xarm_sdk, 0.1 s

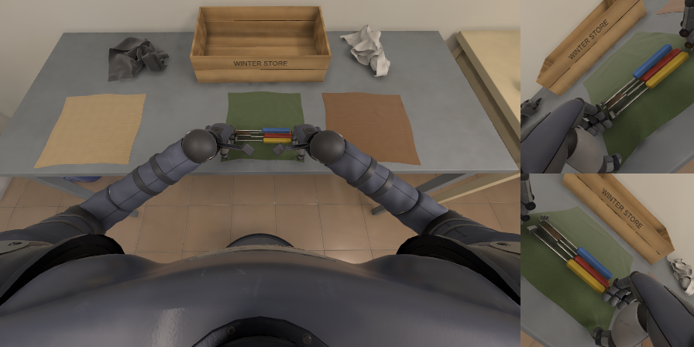R 452 -119 25, 3 0 -100, 99 9 3, 42, tips 15 18 125, 21 75 125, 4 76 126, -12 76 122, -28 78 110. L 454 105 26, 4 0 -100, -99 12 -4, 42, tips 15 -19 124, 21 -75 125, 4 -75 125, -13 -76 122, -27 -78 110. Base. Head 0 66. Camera 110 0 597, 41 0 -91, 0 -100 0
right.set_servo_cartesian([451.5, -119.1, 25.5, 178.0, 0.1, 95.4])
right.set_gripper_position(371)
right.move_thumb(14.9, 18.5, 124.6)
right.move_index(20.8, 75.2, 125.3)
right.move_middle(3.6, 75.5, 125.8)
right.move_ring(-12.5, 76.0, 121.9)
right.move_little(-27.8, 78.1, 109.7)
left.set_servo_cartesian([454.3, 104.7, 25.9, -177.8, 0.3, -96.8])
left.set_gripper_position(368)
left.move_thumb(14.8, -18.6, 124.3)
left.move_index(21.1, -75.1, 125.3)
left.move_middle(4.1, -75.3, 125.1)
left.move_ring(-12.8, -76.2, 121.6)
left.move_little(-27.1, -78.0, 109.7)
base.move(0.0, 0.0, 0.0)
head.move(0.1, 65.9)

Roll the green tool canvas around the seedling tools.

right.set_servo_cartesian([451.6, -119.7, 22.4, 178.0, 0.1, 95.4])
right.set_gripper_position(375)
right.move_thumb(15.1, 18.5, 124.6)
right.move_index(20.8, 75.3, 125.3)
right.move_middle(3.7, 75.6, 125.7)
right.move_ring(-12.5, 76.1, 121.9)
right.move_little(-27.7, 78.3, 109.7)
left.set_servo_cartesian([454.4, 104.7, 22.8, -177.8, 0.3, -96.8])
left.set_gripper_position(373)
left.move_thumb(14.9, -18.3, 124.3)
left.move_index(21.1, -75.6, 125.3)
left.move_middle(4.1, -75.8, 125.0)
left.move_little(-27.0, -78.2, 109.7)
base.move(-0.1, 0.0, 0.0)
